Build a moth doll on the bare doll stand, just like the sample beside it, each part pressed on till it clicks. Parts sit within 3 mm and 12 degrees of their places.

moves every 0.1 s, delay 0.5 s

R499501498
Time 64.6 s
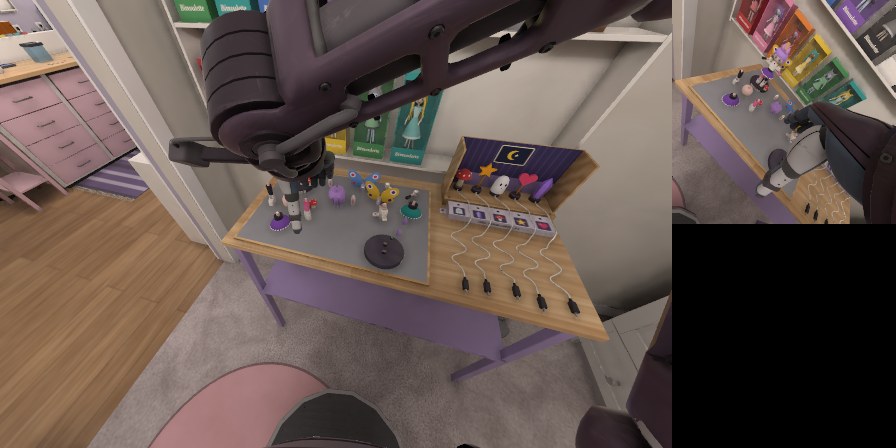C548 R486556312500600500508500600081t513490603i518589604m503590605r489590602l476588586e543490272 E504547

hold
Ri501500500r500491501l500498501
Rm501500500r500464495l502480506
Ri502500500m502500500r502447472l505455497
Rr502458456l506449473
Rr502482464l503470461
Rl502491469
Rl500500489
Rr500500496l500500496
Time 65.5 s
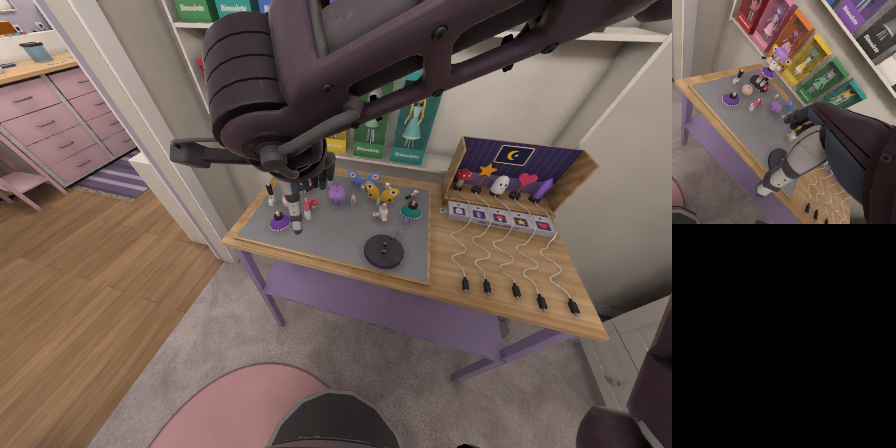C548 R486556312500600500508500600081t513490603i519589604m504590605r489563601l478574591e543490272 E504547

Rr500500498l500500498 B501502503
Rr500500498 B505507513
B509514526
B514522539
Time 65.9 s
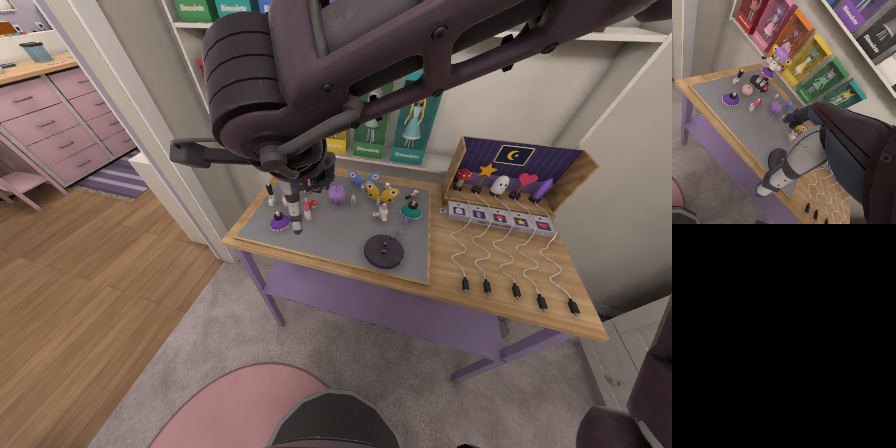C548 R486556312500600500508500600081t513489603i520589604m505590605r491533559l482532553e543490272 E504547

B518528550
B521535560
B522540567
R505503504 B524544574
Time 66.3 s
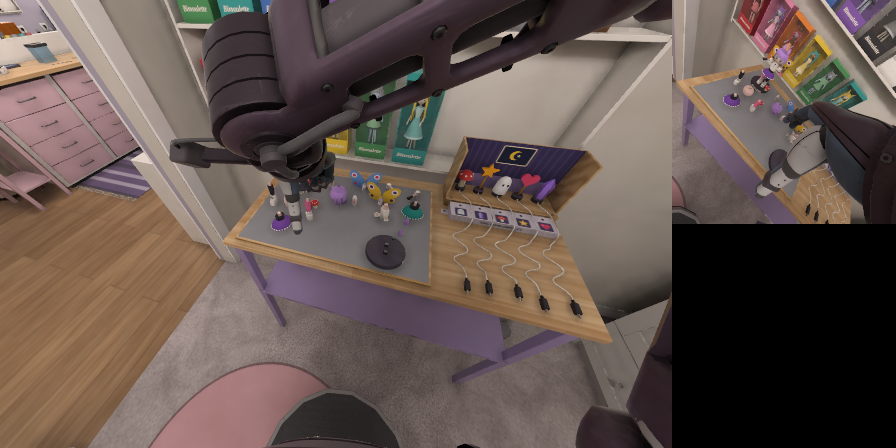C548 R485555313500600500508500600081t513489603i520589604m505590605r492533556l482532550e540490274 E504547

B526545578
B527545579
B527544578
B525542575
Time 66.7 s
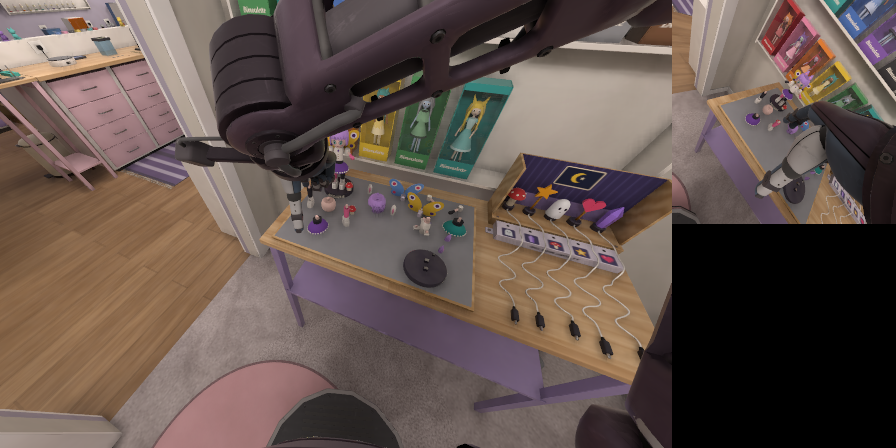C547 R488556315501600500507500600081t513489603i520589604m505590605r492533556l482532550e545491279 E504547

B524539571
B521535563
B519530553
B515524542
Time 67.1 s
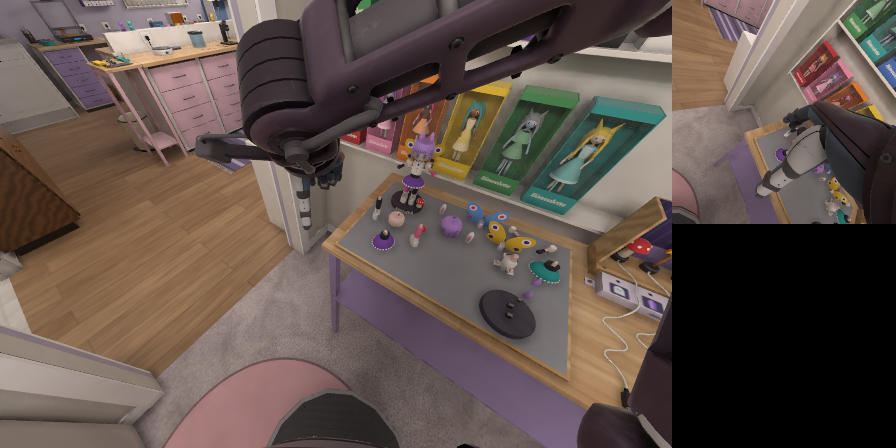C547 R489557316500600500508500600081t513489603i520589604m505590605r492533556l482532550e547492279 E504547

B511517531
B506510518
hold
hold
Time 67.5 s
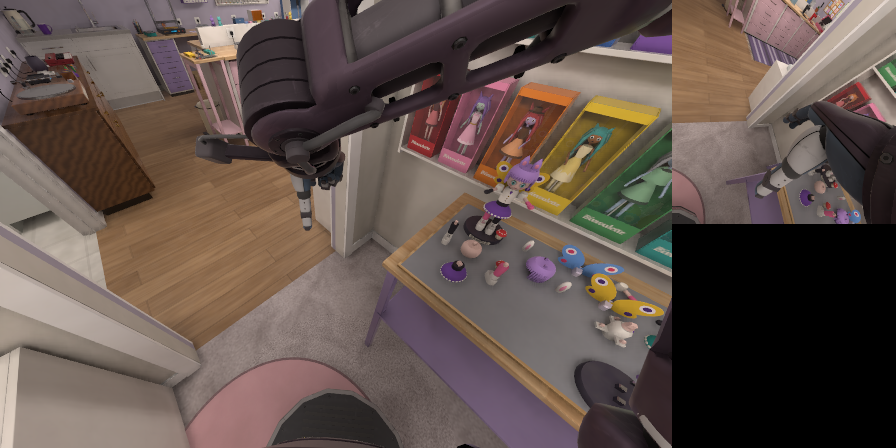C547 R490556316500600500508500600081t513489603i520589604m505590605r492533556l482532550e549492278 E504547

hold
hold
hold
hold
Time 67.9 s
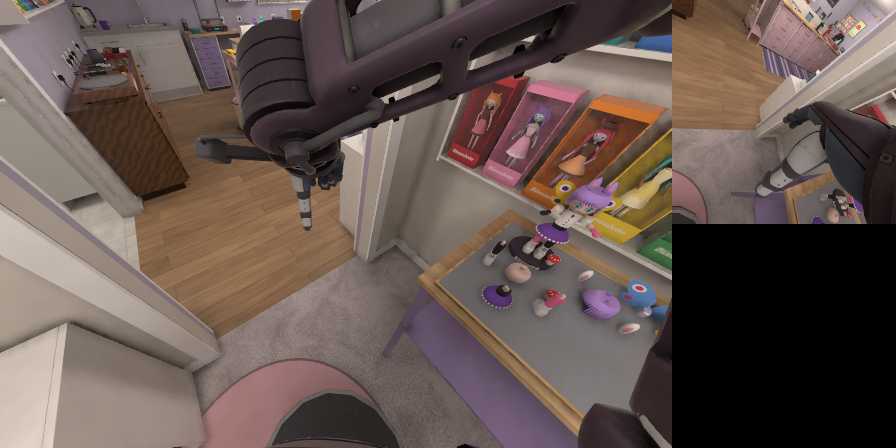C547 R490556315500600500508500600081t513489603i520589604m505590605r492533556l482532550e551492276 E504547

hold
hold
E496500
E478499
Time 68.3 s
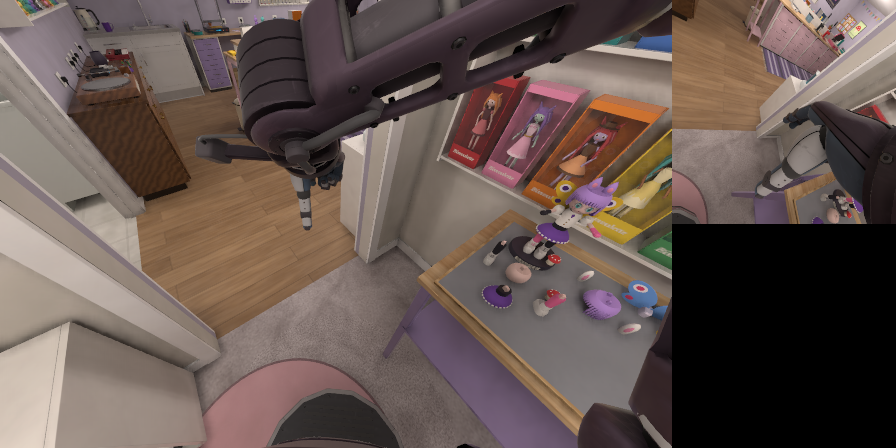C547 R489556316500600500508500600081t513489603i520589604m505590605r492533556l482532550e550492277 E504547

E450497
E416496
E385494
E361493
E349492
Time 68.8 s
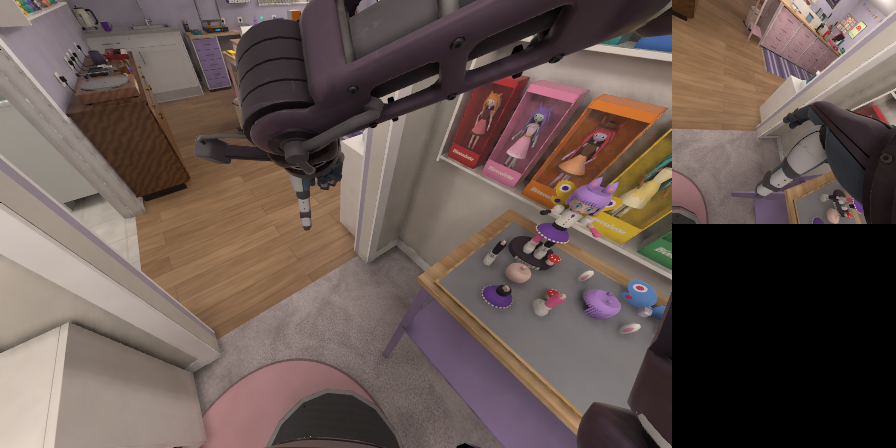C547 R488556315500600500505500600081t513489603i520589604m505590605r492533556l482532550e550492278 E503547

E347492
E357493
E377494
E407495
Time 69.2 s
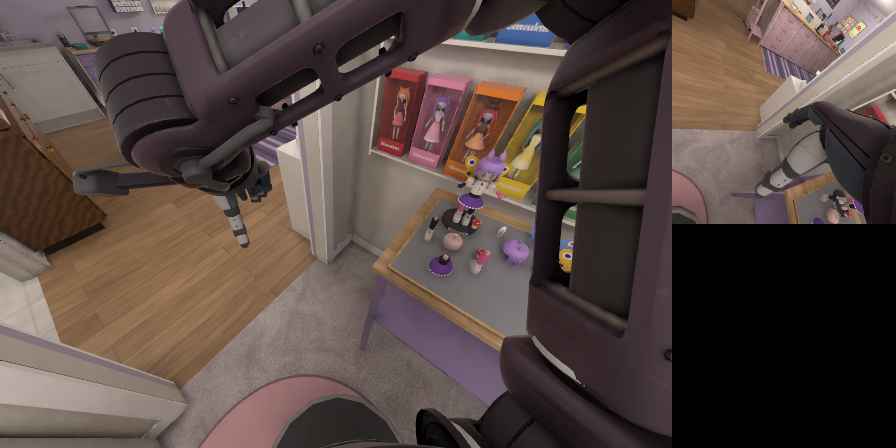C546 R454557303500600500465500593081t513489603i520589604m505590605r492533556l482532550e526492294 E479546

E442497
hold
hold
hold
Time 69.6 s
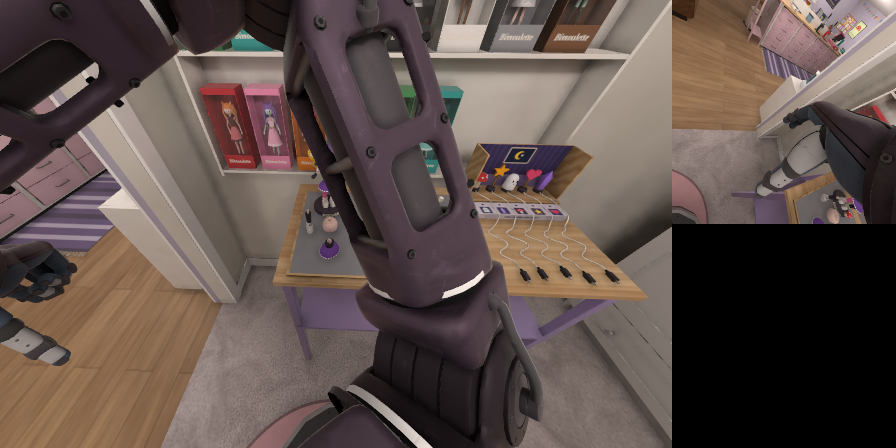C544 R419557263500600500417500556081t513489603i520589604m505590605r492533556l482532550e483493298 E444544

hold
hold
hold
R501497512t500504501i500495501m500495500
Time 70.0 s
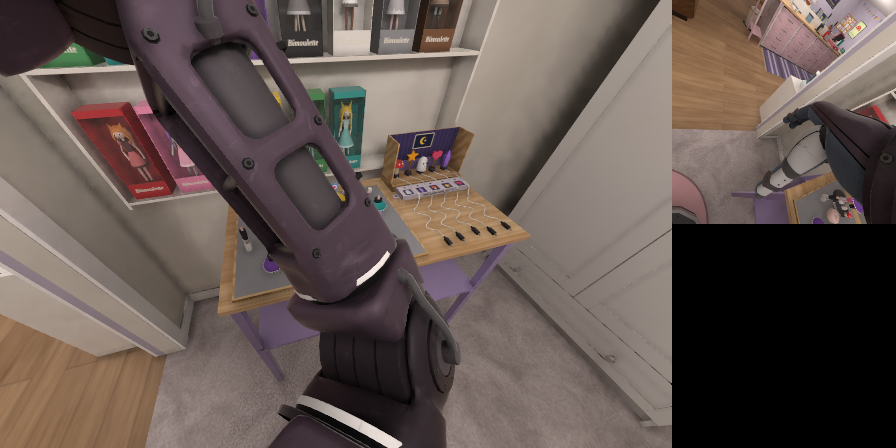C543 R414558247500600500408500538081t513489603i520589604m505590605r492533556l482532550e470493293 E432543

R502495527t500512501i500485501m500488500
R503500544500501500500t500512501m500488500
R503508553t500512500i500489500m500488500
R503514556500502500500t500511500i500490500m500488500e523515542
R503517556t500510500i500496500m500490500e525517539
R504518555501502500500t500505500i500496500m500495500e525519537
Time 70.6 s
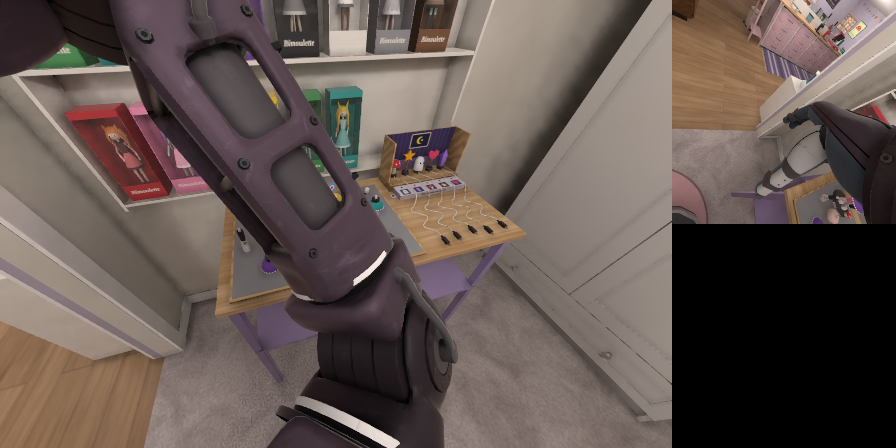C543 R414557250500600500407500538081t513492604i520585605m505586605r492533556l482532550e472494298 E432543

R504519554501502500500t499500500i500499500m500499500e525522536
R505519554500503500500t501512498i500492499m500494498r500501498l500501499e526524534
R506520554t500502500i500498500m500499500r500501499l500501500e528526531
R509520554501502500500t501516497i499492499m500492498r500500499l500500499e531529530
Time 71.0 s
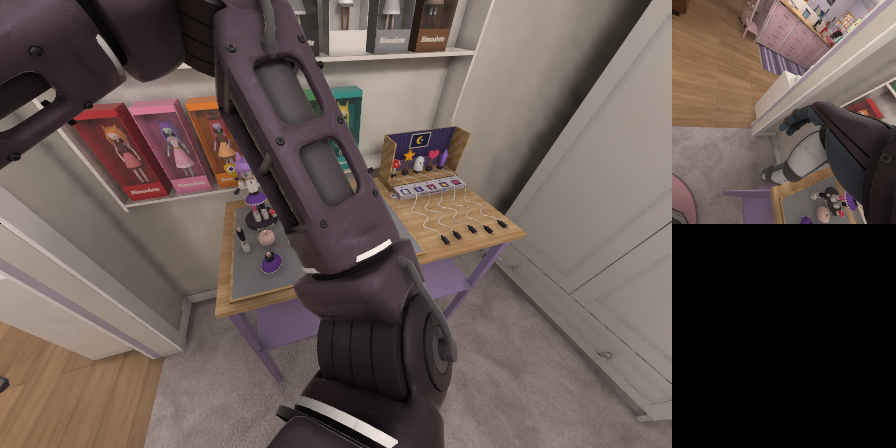C544 R415560270500600500408500540049t513508605i520569606m505570605r492533556l482532550e480500314 E432543

R511520553501502500500t500496501i500502500m500502501r500500501l501500500e532537530
R514520553501502500500
R516520552500502500500e536540523
R519520550501502500500e537540519
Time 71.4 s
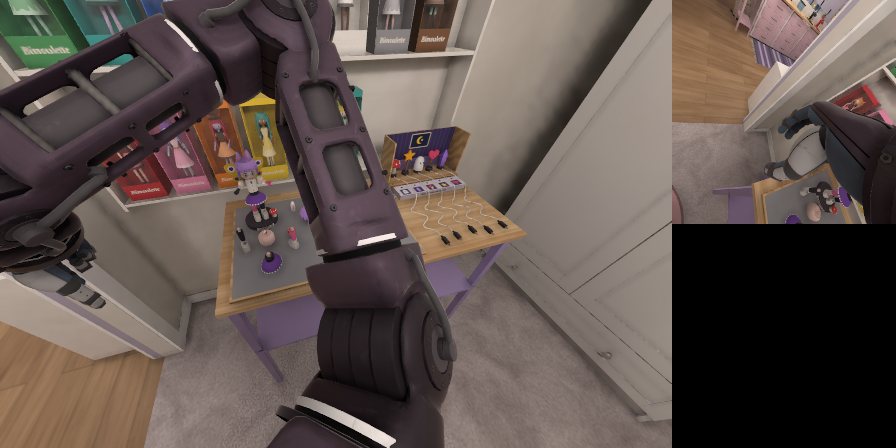C544 R417567292500600499409500542035t513516604i520564605m505564604r492534555l482533550e490510328 E432543

R521520550501502500500i500501500e537540514
R524520549501502500500e538539509
R526520547500502500500
R528520546500503500500
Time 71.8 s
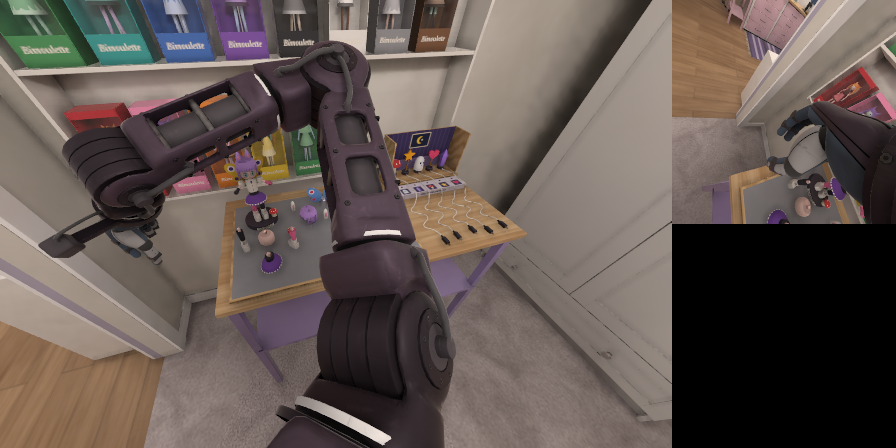C544 R421574314500600500410500544037t513515605i520564605m505565605r492534556l482533550e503525339 E432543

R530519545
R532519545501502500500
R533520543501502500500
R533522542501502500500
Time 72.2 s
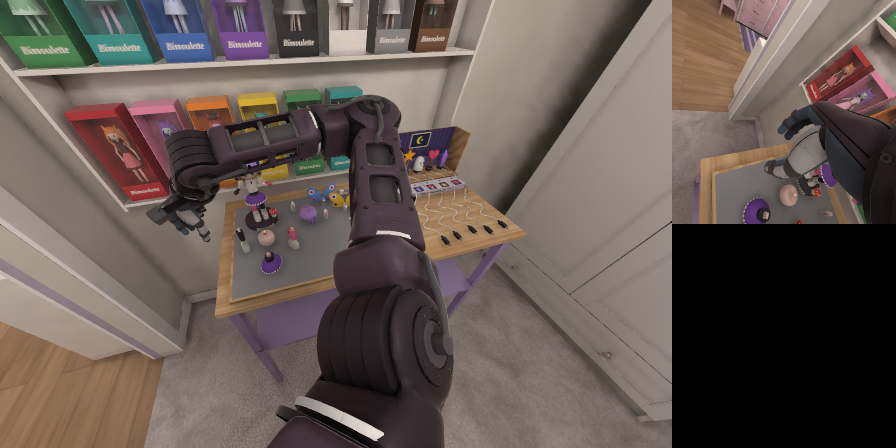C544 R430582334500600500411500546040t513513605i520565605m505566605r492534556l482533550e518542343 E432543

R530522539500502500500
R520515525
R508507509
hold
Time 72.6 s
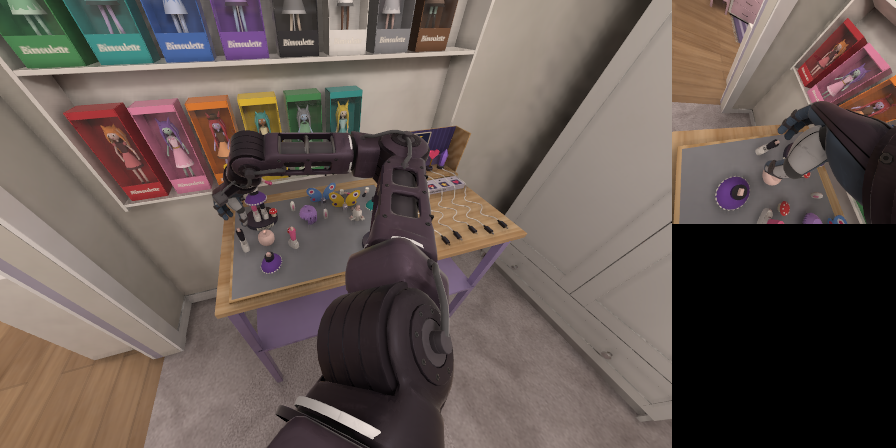C544 R442589353500600500413500549040t513513605i520566605m505566605r492534556l482533550e532554341 E432543

hold
hold
hold
hold
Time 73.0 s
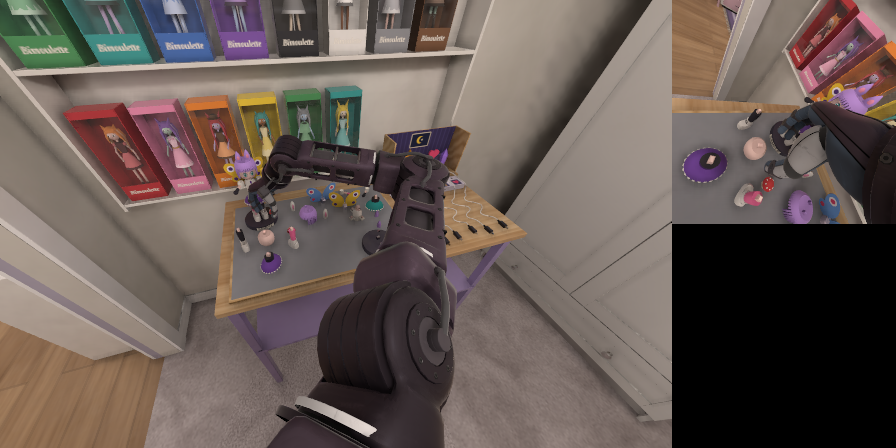C544 R453596366499600499414500551040t513513605i520566605m505566605r492534556l482533550e538560339 E432543

R499501499
hold
R499501499
hold
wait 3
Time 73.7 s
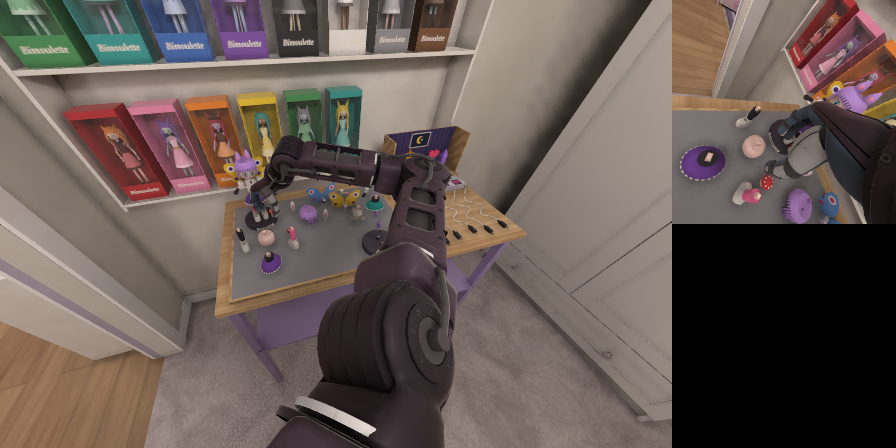C544 R452597366500600500414500551040t513513605i520566605m505566605r492534556l482533550e538560339 E432543

hold
R505502507501501500500
R511506515501502500500
R517517523500503500500
R519528527500504499500
R520537527500505499500e507500497
R518539524501505500500e504495499
R512535517501503500500
R507528510501502500500
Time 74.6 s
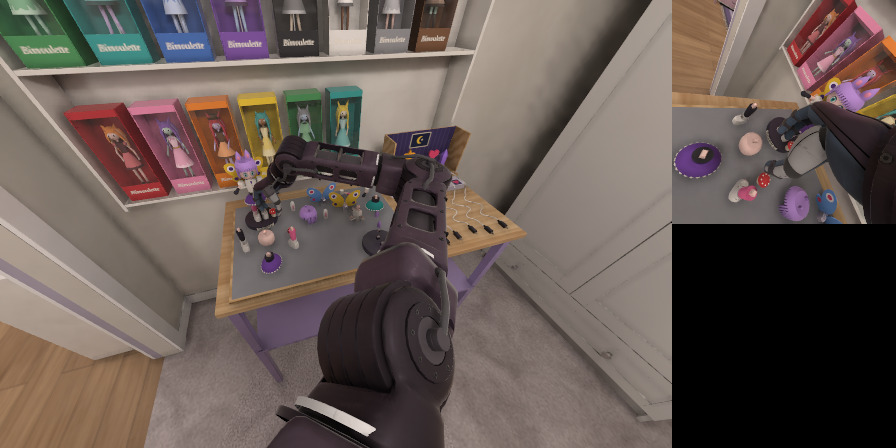C544 R455598370500600500415499552040t513513605i520566605m505566605r492534556l482533550e540561338 E432543

R502516503
R501507500
hold
hold
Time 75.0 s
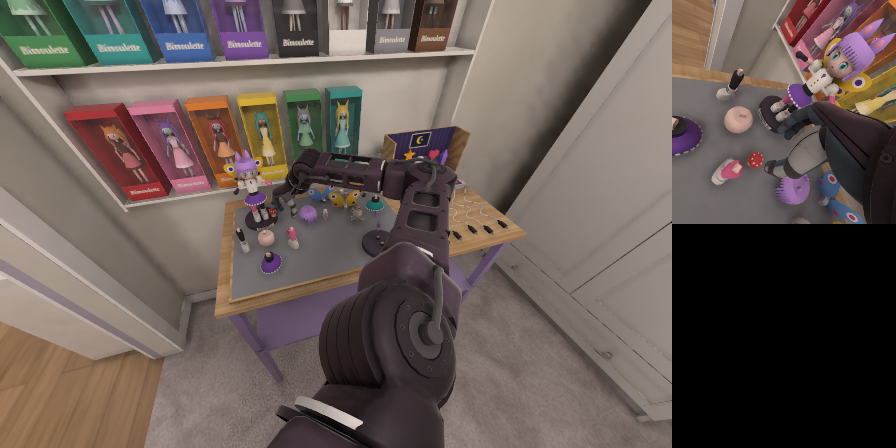C544 R463612380500600500418500557040t513513605i520566605m505566605r492534556l482533550e541561337 E432543

hold
hold
hold
hold
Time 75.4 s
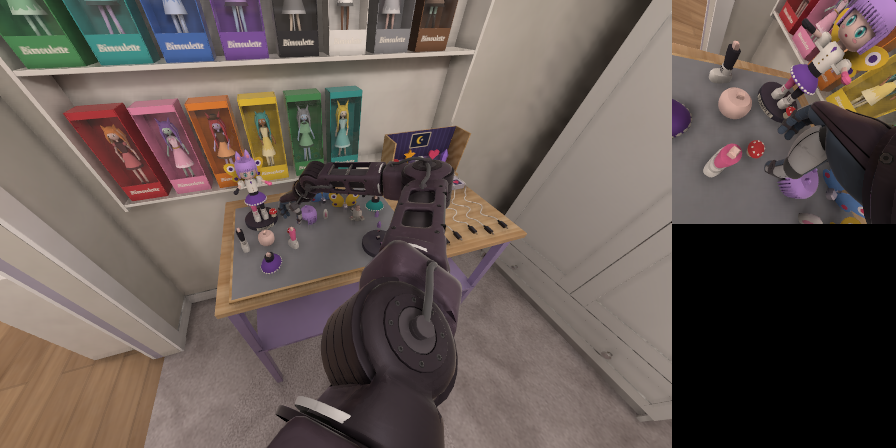C544 R464618382500600501419500558040t513513605i520566605m505566605r492534556l482533550e541560337 E432543

R496505495
R494509492
R493511491499500500500
R494511493t500504500i500496500m500496500
R496514496t500507499i500497500m500497499r500500499
R499516498t500503500i500497500m500497500r500500499
R500514499t500508498i500497499m500496499
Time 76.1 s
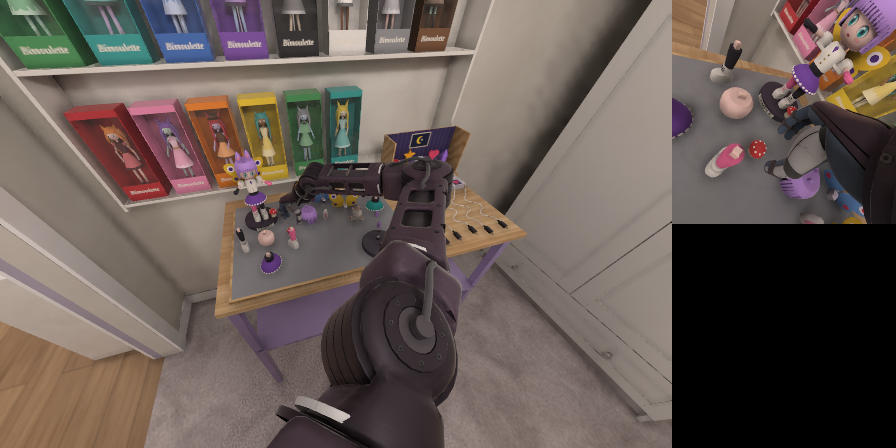C544 R463619381500600501419500558040t513513605i520566605m505566605r492534556l482533550e540560338 E432543

R499510499t499500500i500501500m500501500r500500501
R499506499t500498500i500500501m500500501
Rm500501501
Rt500498500i500499500
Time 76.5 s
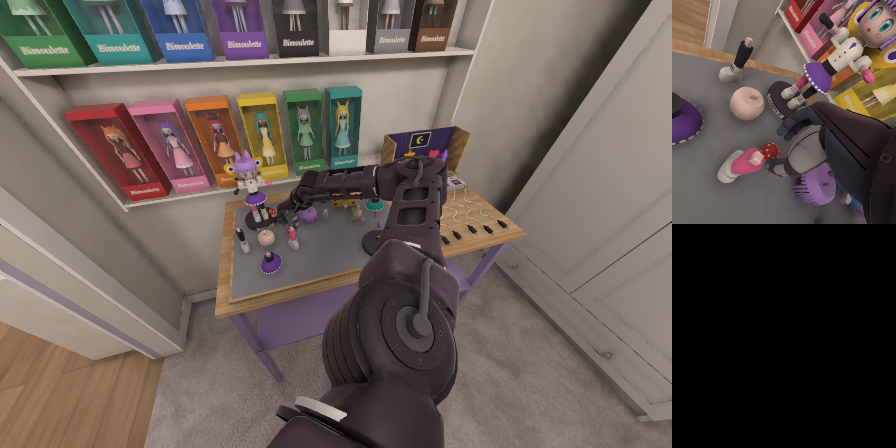C544 R462624379500600500419500558032t513518604i520563605m505563605r492534555l482533550e538559339 E432543

Rt500504500i500494499m500494499
Ri500494500m500494500
Rt500504500m500495500
Rt500504500i500496500m500495500
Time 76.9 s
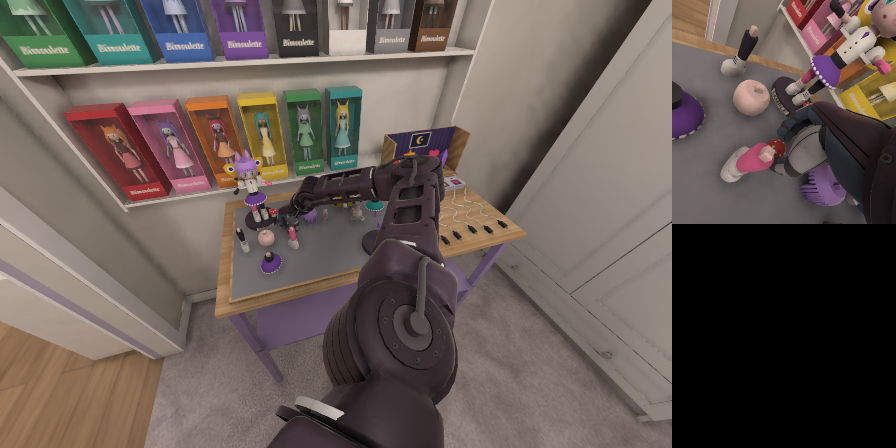C544 R462627379500600500419500558032t513517604i520562606m505562606r492534556l482533550e537559339 E432543

Ri500494500m500495500
Rt500499500i500494500m500499500
Rt500505499i500498499m500498499r500500499
Rt501516496i499495498m500494497r500500498l500500499
Rt502519494i499495497m500493496r500500497l500500498
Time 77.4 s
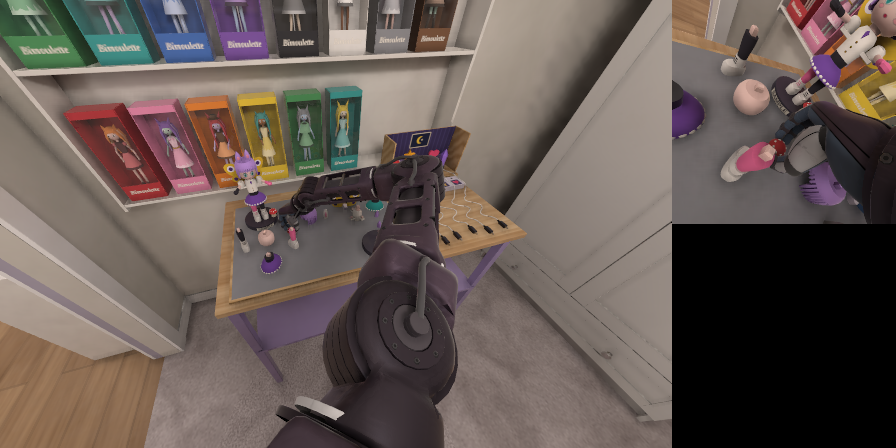C544 R462627379500600500419500558022t513521604i520556606m505556605r492534556l482533550e537559339 E432543

Rt502517495i499493498m500493497
Ri499492497m499491496r500500498l501500498
Rm499490497r500500498l501500498
Rr500500498
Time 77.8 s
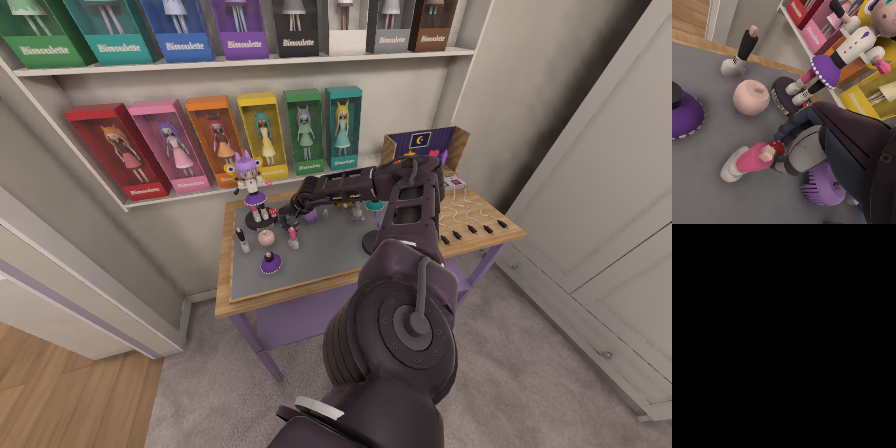C544 R462627379500600500419500558020t513521605i520553606m505554605r492534555l482533550e537559339 E432543

Ri498492498r500500498l500500498
R503496499500501500500
R511486498500502500500t501516495m500491496r500500498l500500498
R525481498500507500500
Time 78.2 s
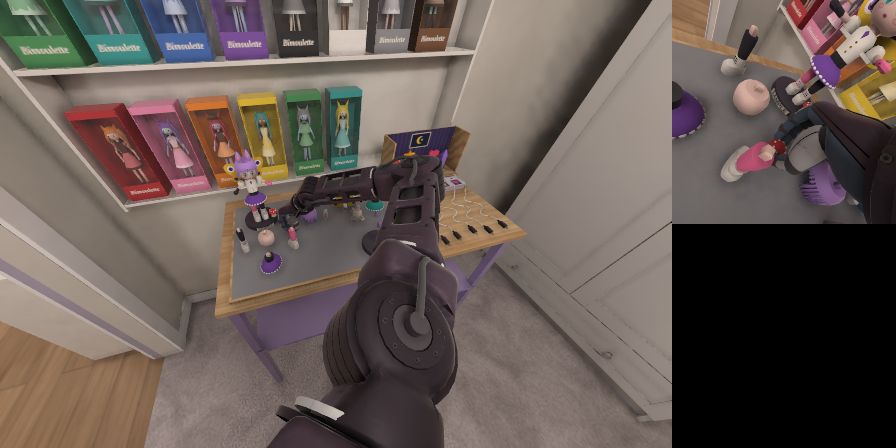C544 R462627379500600500419500558017t513524604i520553605m505554605r492534553l483533547e537559339 E432543

R540483498500516500500
R551488498500524500500t501519494i499491497m500490495r500501498l500501499
R555491498500527500500t502521493i499490497m500489495
R556494498500527499500t502523491i498489496m500487494
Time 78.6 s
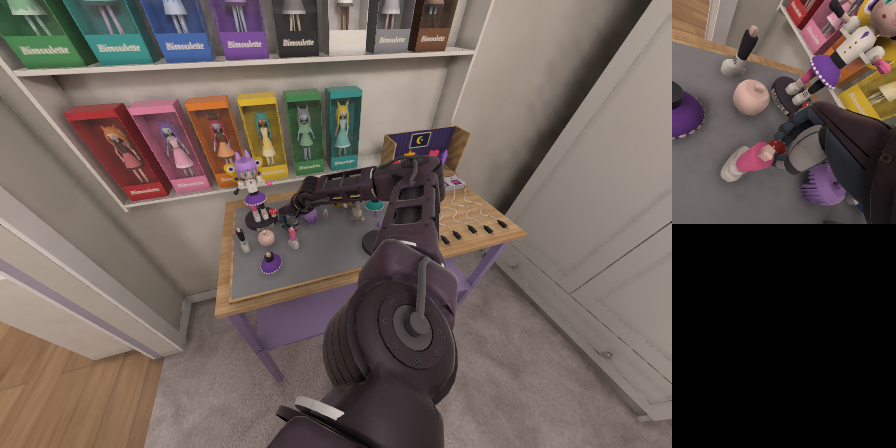C544 R463625379500600500419500559017t513524604i520553605m505554606r492533550l482533545e540560338 E432543

R556495498500527499500r499501499l500501499
R555496498500527499500e528508471
R555497498500527499500t502522492r500501499e525508471
R555497499500527500500e522506472
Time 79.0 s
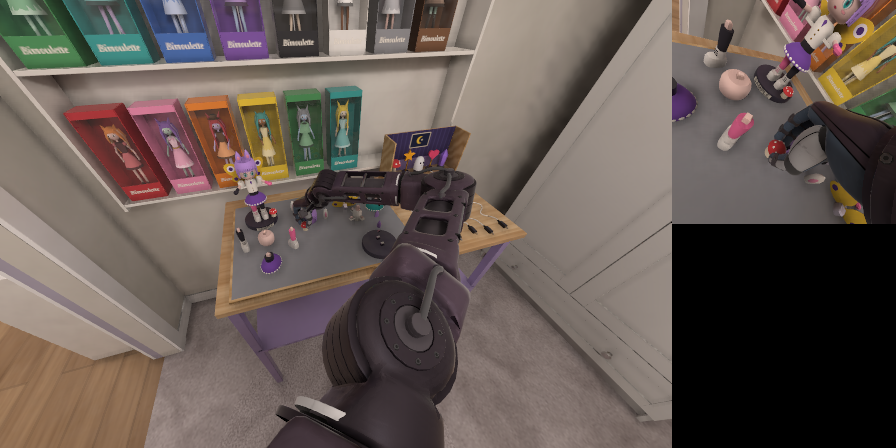C544 R479619378499600500435500576017t513524604i520552605m505554605r492534548l482534544e555565328 E432543

R555498498500526500500e519502474
R556498498500526499500t501519494i499491497m500489495r500501500e519490476
R555498498500524499500t502521492m500487494e517476480
R550498499500521499500t501519494m500489495e514477483
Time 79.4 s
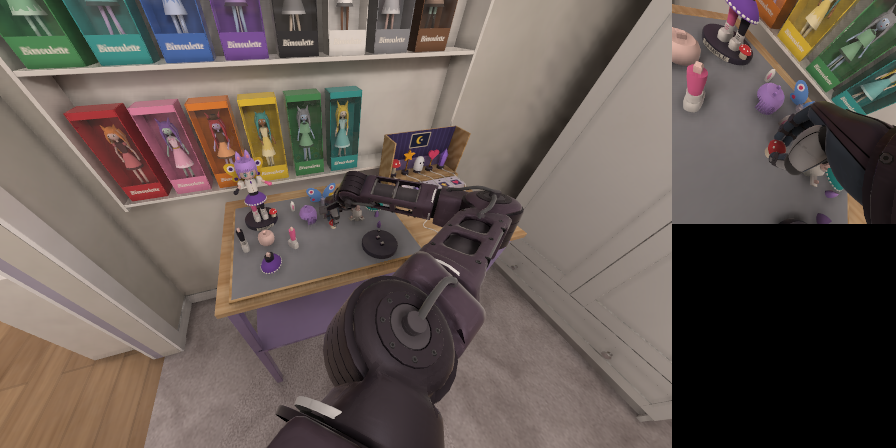C544 R502616378500600500468500595016t513524604i520552605m505554606r491535547l482535543e567568316 E432543

R540498499500515499500t501516495i498493498m500490496e510489485
R526499499500509499500e506495490
R511500499e503497495
hold
